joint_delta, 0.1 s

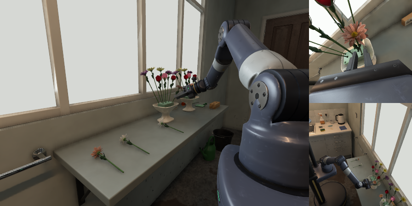R joints 73 62 60 77 58 -91, 427 -571 161, 89 -9 -45, -27 -90 -35, 20. Torso joints 539. Base. Camera 205 390 324, 36 -91 -21, -93 -37 0

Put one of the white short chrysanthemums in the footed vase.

R515451552433483517500 B500500500
